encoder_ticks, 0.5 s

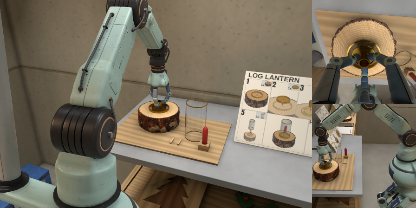R joints -6 37 82 -1 52 123, 560 55 115, 0 -1 -100, -45 -89 0, 20, tips 0 -18 146, 17 7 146, -14 11 146. Torso joints 266. Base. Camera -477 -376 642, 83 36 -43, 39 -92 -2
1984,2469,2985,2031,2642,3448,20,0,-18,146,17,7,146,-14,11,146,266,0,0,2048

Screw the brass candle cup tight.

1984,2468,2983,2031,2646,3625,5,0,-4,139,-7,3,134,0,-8,134,266,0,0,2048
